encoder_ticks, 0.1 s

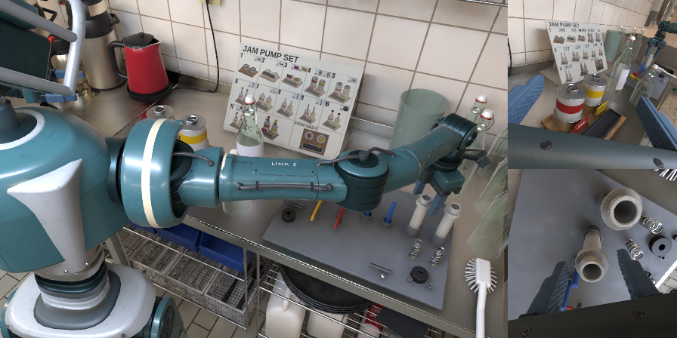R joints 107 92 -115 46 -84 83 27, 255 -769 138, 1 -1 -100, -96 -28 0, 58. L joints 67 66 -76 98 -12 45 -94, 498 167 273, 24 -97 -10, -97 -24 -1, 110. Torso joints 508. Base. Camera -400 -401 819, 73 6 -68, 7 -100 0
3263,3090,736,2567,1089,2994,2359,58,2807,2800,1181,3158,1913,2561,978,110,508,0,0,2048

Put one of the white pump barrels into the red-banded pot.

3261,3089,734,2566,1093,2991,2358,58,2807,2800,1181,3158,1913,2561,978,110,508,0,0,2048
